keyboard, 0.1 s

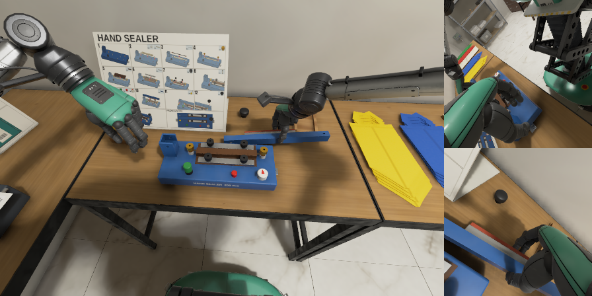R 179 450 409, 0 99 -15, 2 15 99, 38, tips 15 19 124, 24 71 126, 6 72 125, -10 42 56, -22 42 51. L -219 322 271, 0 100 0, -91 0 41, 38, tips 15 -20 125, 24 -73 125, 6 -73 125, -10 -41 66, -22 -39 59. Base. Head 4 43. Camera 495, -1 79 62, 100 1 0

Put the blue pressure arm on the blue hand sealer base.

R> x15
